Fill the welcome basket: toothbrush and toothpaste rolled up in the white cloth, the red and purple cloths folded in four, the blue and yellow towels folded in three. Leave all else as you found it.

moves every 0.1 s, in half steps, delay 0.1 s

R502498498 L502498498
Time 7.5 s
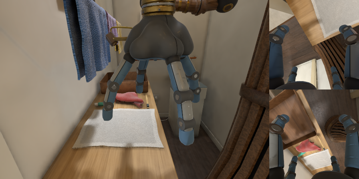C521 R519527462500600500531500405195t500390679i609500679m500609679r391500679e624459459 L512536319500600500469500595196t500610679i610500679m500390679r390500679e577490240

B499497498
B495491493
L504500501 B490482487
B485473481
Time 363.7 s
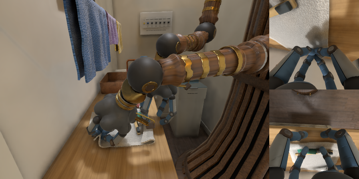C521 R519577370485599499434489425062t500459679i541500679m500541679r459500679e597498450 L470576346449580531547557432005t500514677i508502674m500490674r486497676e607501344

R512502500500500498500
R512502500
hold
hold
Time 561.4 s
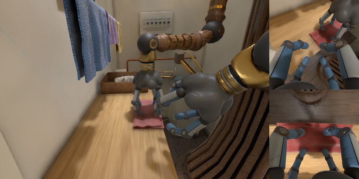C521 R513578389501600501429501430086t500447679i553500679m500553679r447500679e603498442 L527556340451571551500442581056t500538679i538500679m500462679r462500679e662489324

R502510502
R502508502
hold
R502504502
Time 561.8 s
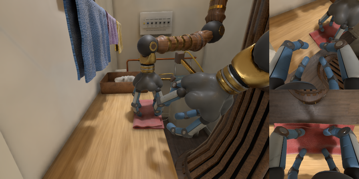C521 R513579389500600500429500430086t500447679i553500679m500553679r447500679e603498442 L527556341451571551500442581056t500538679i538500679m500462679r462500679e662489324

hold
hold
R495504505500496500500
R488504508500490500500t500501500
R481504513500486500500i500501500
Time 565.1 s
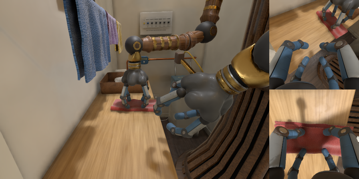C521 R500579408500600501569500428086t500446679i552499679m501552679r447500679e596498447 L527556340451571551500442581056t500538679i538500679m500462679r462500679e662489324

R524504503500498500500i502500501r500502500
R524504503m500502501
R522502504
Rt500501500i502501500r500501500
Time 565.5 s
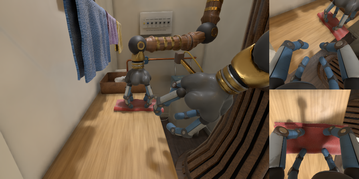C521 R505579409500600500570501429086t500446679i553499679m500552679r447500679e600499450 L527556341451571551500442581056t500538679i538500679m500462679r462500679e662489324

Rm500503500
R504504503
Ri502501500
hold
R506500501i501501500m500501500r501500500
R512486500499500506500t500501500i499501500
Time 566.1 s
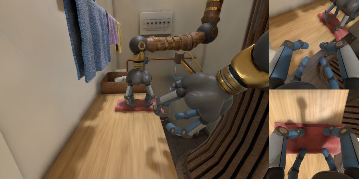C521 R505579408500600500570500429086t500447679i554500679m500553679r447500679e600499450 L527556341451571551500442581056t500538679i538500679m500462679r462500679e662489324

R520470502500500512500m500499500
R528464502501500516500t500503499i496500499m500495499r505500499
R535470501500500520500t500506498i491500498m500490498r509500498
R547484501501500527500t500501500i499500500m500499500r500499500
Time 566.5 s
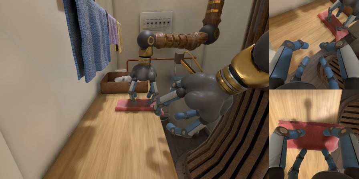C521 R510572408488599501569509429078t500451678i549500678m500548678r452500678e609501460 L527556341451571551500442581056t500538679i538500679m500462679r462500679e662489324

R559498500500500529500t500501500i499500500m500499500r502500500e554502595
R572506498500500533500t500499501i502500501m500503501r497500501
R578508499499500536500t500500501i500500501m500501501r499500501
R575510501499498535500t500502500i497500500m500497500r503500500
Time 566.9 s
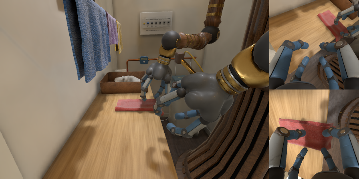C521 R526573408460592502564529429079t500451679i549500678m500549679r451500679e620500482 L527556341451571551500442581056t500538679i538500679m500462679r462500679e662489324

R563514501500498533500t500501500i499500500m500499500r501500500
R549518500498500530500t500502499i497500499m500497499r504500499
R537522499498500528500t500499500i501500500m500501500r499500500
R529526498500498529500t500503499i496500499m500496499r504500499
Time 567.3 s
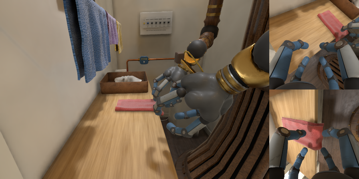C521 R534576407442582501557541429075t500452678i547500678m500547678r454500678e625497495 L527556341451571551500442581056t500538679i538500679m500462679r462500679e662489324

R527530499501498527500t500501501i500500501m500500501r499500501
R520528502500500522500t500501500i498500500m500498500r503500500
R512524502498500518500t500505499i493500498m500492498r508500498
R500520500499500514500t500500501i500500501m500501500r499500500
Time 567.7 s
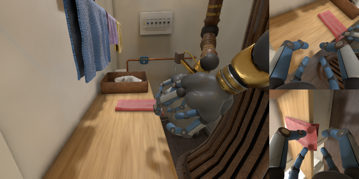C521 R537582407429570501549551429069t500455678i544500678m500544678r457500678e626497496 L527556341451571551500442581056t500538679i538500679m500462679r462500679e662489324

R488516500500500510500t500498501i502500501m500502501r497500501
R480512500501500506500t500498501
R473510501499500504500i501500501
R471504502t500501500
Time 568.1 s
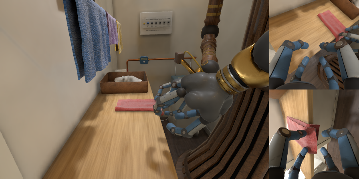C521 R533585407425566501545554429072t500454679i546500679m500545679r455500679e625498493 L527556341451571551500442581056t500538679i538500679m500462679r462500679e662489324

R473500503r501500500
R479500502t500501500i499500500m500499500
R485500501t500503500i497500499m500498500r502500500
R491498502t500505498i492500497m500494498r506500498
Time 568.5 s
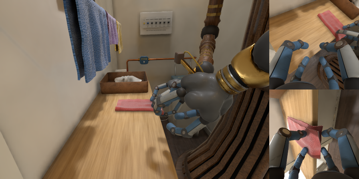C521 R528585407425566501546553429070t500456679i545500679m500545679r456500679e625498491 L527556341451571551500442581056t500538679i538500679m500462679r462500679e662489324

Rt500509497i486500495m500487496r513500496
R502498500500500498500t500512496i482500494m500482494r518500494
R504496501501500496500
R504496501t500507498i490500497m500491497r511500496
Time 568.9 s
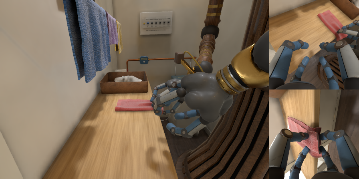C521 R527585407426567501546553429042t500467675i528500673m500528673r470499674e625498491 L527556341451571551500442581056t500538679i538500679m500462679r462500679e662489324

R504496503501500496500t500506499i494500499m500494499r508501498
R504496501499500496500t500505499i495500499r507501498
R502496500499500496500t500504499i496500499m500496499r506501498
R502496500t500504499i496500499m500496499r506501498
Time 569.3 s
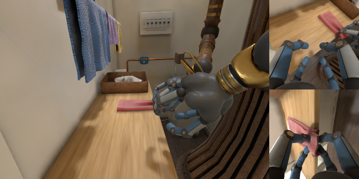C521 R528584407428569501548551429031t500472674i522501672m500523672r476499673e625498492 L527556341451571551500442581056t500538679i538500679m500462679r462500679e662489324

R504496501500500498500r505501499
Rt500503500i497499500m500497500r505501499
R502496502t500504500i497499500m499497500
R504496503500500498500t500504499i496499499m499497499r505501498
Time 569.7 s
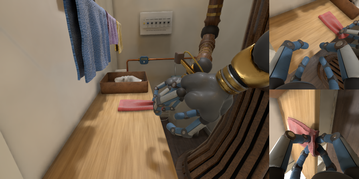C521 R528583407428570501548551429025t500475675i519500673m501520673r479500673e625498492 L527556341451571551500442581056t500538679i538500679m500462679r462500679e662489324

R504496501t500505499i495500499m499496499r506500499
R504496501m500495499
R504496501t500505498i496500499r506500498
R504496501t500506498i495499498m499494498r507500497
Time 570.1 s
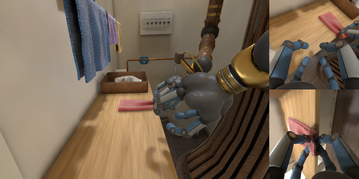C521 R529582407429570502549551429023t500477675i517501673m501519673r481499674e625498492 L527556341451571551500442581056t500538679i538500679m500462679r462500679e662489324

R504496501t500506498
R504496501i495499498m499494498
R504496501t500506497i495499498r507501497
R506498501498500498500i494499498m499494497
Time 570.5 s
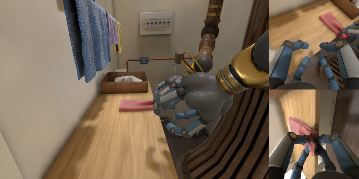C521 R529582407429570502549551429021t500478676i516501673m501518674r482499674e625498493 L527556341451571551500442581056t500538679i538500679m500462679r462500679e662489324

Rm499494497
R504498501500500500500r507501497
R504498501t500506498m499493497e493500505
R506500501
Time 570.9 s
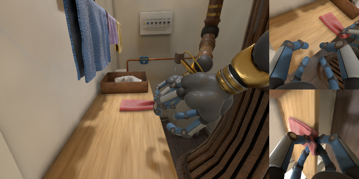C521 R530582407429571501549550429021t500478676i516501673m501518674r482499674e625498493 L527556341451571551500442581056t500538679i538500679m500462679r462500679e662489324

Rt500507497i494499497r508501496
R504500503i493499497m499492496
Rt500507497r509501496
R504500501
R504500501
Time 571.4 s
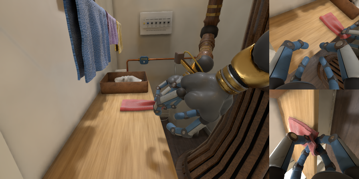C521 R530582407429571501549550429020t500478676i516501674m501518674r482499674e625498494 L527556341451571551500442581056t500538679i538500679m500462679r462500679e662489324

Rt500508496i493499496
Ri492499496m499491496
hold
Rr509501495
hold
R504498503 L504498501495504503500
R504494501 L506498499491506506500
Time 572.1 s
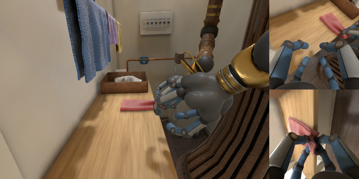C521 R531582407429571501549550429019t500479676i516501674m501517675r482499675e625498494 L527556341451571550502443582056t500538679i538500679m500462679r462500679e662489324

R504492501 L509496496488508508500
R504490501 L511494494486512509500
R504486501 L513494495482514511500
R506484501 L514494493480514510500
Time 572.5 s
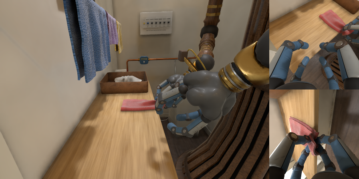C521 R531580407430571501549550429019t500479676i515501674m501517675r482499675e625497495 L528556339450573547511451587056t500538679i538500679m500462679r462500679e666487322

R506484501500500498500 L514494493479516512500
R506484501 L516496493479518512500
R506482499 L514494493479518512500e517484477
R506480499 L514494493480518510500e517484477
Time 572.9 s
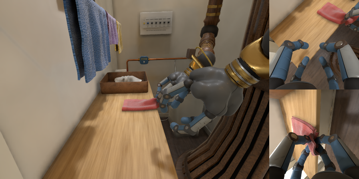C521 R532576407430572501550550429019t500479676i515501674m501517675r482499675e626497496 L531555337449575541528469591056t500538679i538500679m500462679r462500679e669484318

R506480501500500498500 L512494492480516510500e514486480
R506480501 L511494494480516510500
R507480504498500498500 L513494495480518508500
R510476502499500496500 L511496494478518508500
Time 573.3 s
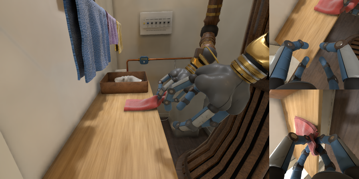C521 R533572407431573501551549429019t500479676i515501674m501517675r482499675e626497497 L534554335448577537540484590056t500538679i538500679m500462679r462500679e672481314

R510474502499500494500 L512496492478518508500
R508472500500500492500 L514494493480520508500
R508472502500500492500 L512494492480520508500
R510470500500500492500 L512496492478520508500
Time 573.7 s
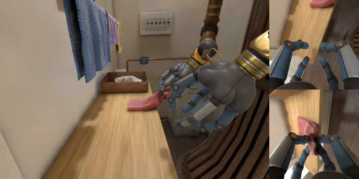C521 R535567407435576501553546429019t500479676i515501674m501517675r483500675e627496498 L536553333449580532554502584056t500538679i538500679m500462679r462500679e675478310

R510470500502502490500 L511496494478522508500
R510468502502500490500 L511496494478522508500
R510468500500500490500 L511494494478522508500
R510470500500500490500 L511494494476522507500e504482470
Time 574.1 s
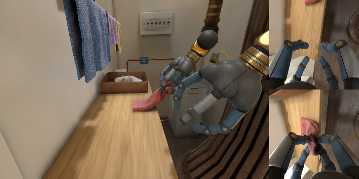C521 R538559407442581501557542429019t500479676i515501674m501517675r483500675e627496498 L538552331448582526568521570056t500538679i538500679m500462679r462500679e677474305

R508470502500500490500 L511496494476522505500e504482470
R508470502500500492500 L511496496478524506500
R506470501500502492500 L509496496478524506500
R506468501500502492500 L509496496478524508500
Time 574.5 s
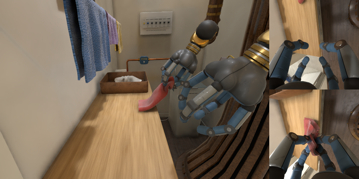C521 R540554407447585501559538429019t500479676i515501674m502518675r483500674e627496497 L540552329449583521577534554056t500538679i538500679m500462679r462500679e677471298

R506466501500500492500 L509496498476524507500
R507466504502500492500 L511496498476524505500
R507464504502500492500 L509494498476524505500
R506464501499500494500 L509494496476524505500
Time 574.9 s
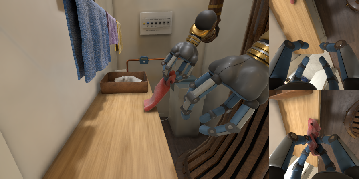C521 R541546407452588501561534429019t500479676i515501674m502518675r483500674e627497495 L542551328448584516583546532056t500538679i538500679m500462679r462500679e677467293

R504464501499500494500r509500496 L509496496476524505500
R506466501500500492500e488504487 L509496498477526503500
R506468501502500492500 L508496500477526503500
R504472501501500494500 L509496498477526503500e492484470
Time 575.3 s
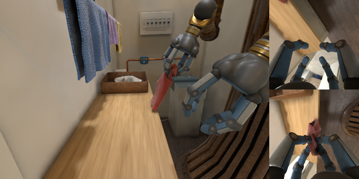C521 R542539407457590501563530429019t500479676i515501674m502518675r483500675e625498492 L544550326447584511585552506056t500538679i538500679m500462679r462500679e676464288

R504478503499502494500 L506496499477526503500e488486469
R504484503499502494500 L506496499477526503500
R502490502501500494500 L506496499477524502500
R500494502501500494500 L506498499479524502500
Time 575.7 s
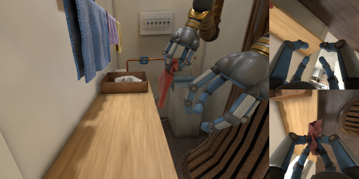C521 R543534407462592501564527429019t500479676i515501674m502518675r483500675e624499489 L545550325447584507582553479056t500538679i538500679m500462679r462500679e674461281

R498500502499500494500 L504498499477526502500
R495506503499500494500 L504498499477528502500
R491510502501500496500 L506498501477530502500e473480462
R489512502501500496500 L506498499477530502500
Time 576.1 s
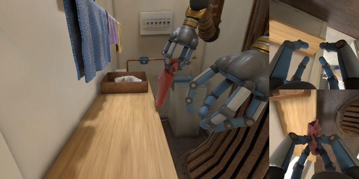C521 R542535407466594501566525429019t500479676i515501674m502518675r483500675e624499487 L546549325447585504574549454056t500538679i538500679m500462679r462500679e669457274

R489512502499500496500 L504498499480526500500
R489512504499500496500 L502498500482524500500
R491510504 L502496502484520501500
R495508503500500498500 L504498501488514500500
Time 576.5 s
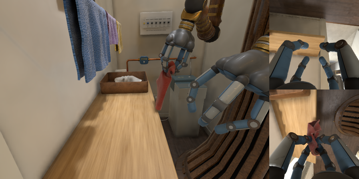C521 R539538407469595501566523429019t500479676i515501674m502518675r483500675e623499485 L546549324447585501561539431056t500538679i538500679m500462679r462500679e664454268

R500504502
hold
L502498502500500500500
R502498502
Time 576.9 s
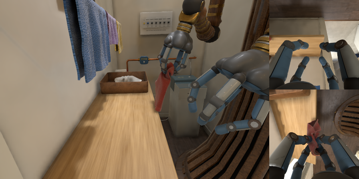C521 R539539407469595501566522429019t500479676i515501674m502518675r483500675e623499485 L546549324447585500559537429056t500538679i538500679m500462679r462500679e663454267

hold
hold
hold
hold
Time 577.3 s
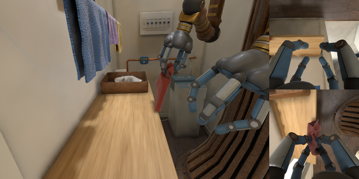C521 R539539407469595501566522429019t500479676i515501674m502518675r483500675e623499485 L546549324447585500559537429056t500538679i538500679m500462679r462500679e663454267

hold
hold
hold
hold
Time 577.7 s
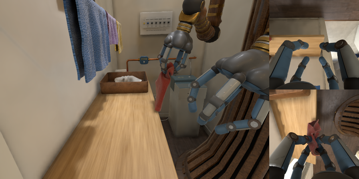C521 R539539407469595501566522429019t500479676i515501674m502518675r483500675e623499485 L546549324447585500559537429056t500538679i538500679m500462679r462500679e663454267

R514496503499500494500
R528494502498500487500
R535494501499500485500m498491495
R538494502501500484500
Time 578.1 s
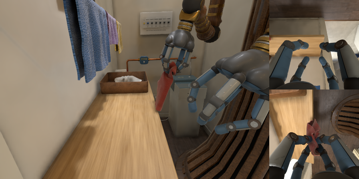C521 R544538407476597501568517429019t500479676i515501674m502518675r483500675e623499484 L546549324447585500559537429056t500538679i538500679m500462679r462500679e663454267

R538494502500500482500
R536494501499500484500
R528496502500500488500
R518498502500500490500
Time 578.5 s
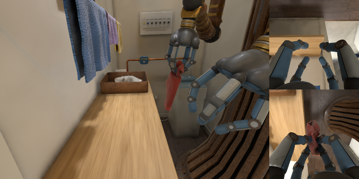C521 R552537406488599501570509429018t500479676i515502674m502518675r483500675e623500483 L546549324447585500559537429056t500538679i538500679m500462679r462500679e663454267

R509506504
R502518502
R498530502
R495536503
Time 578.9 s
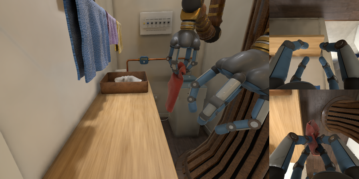C521 R552542406490599501570507429018t500480676i515502674m502518675r483500675e623500483 L546549324447585500559537429056t500538679i538500679m500462679r462500679e663454267

R493532503
R491526502
R485520503
R479512502
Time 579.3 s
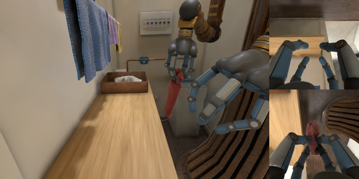C521 R549548407490600501570507429018t500480676i515502674m502518675r483500675e623500483 L546549324447585500559537429056t500538679i538500679m500462679r462500679e663454267

R471508502
R463508503
R457506501
R459504502
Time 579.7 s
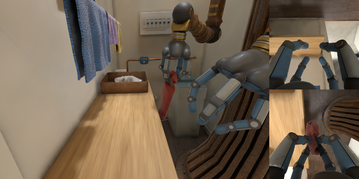C521 R541550407490600500570507429018t500480676i515502674m502518675r483500675e621500478 L546549324447585500559537429056t500538679i538500679m500462679r462500679e663454267

R465502501
R475500503
R487500504
hold
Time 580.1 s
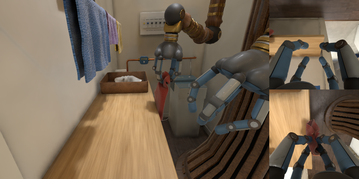C521 R535550407490600500570507429018t500480676i515502674m502518675r483500675e618501474 L546549324447585500559537429056t500538679i538500679m500462679r462500679e663454267

R502498502
hold
hold
hold
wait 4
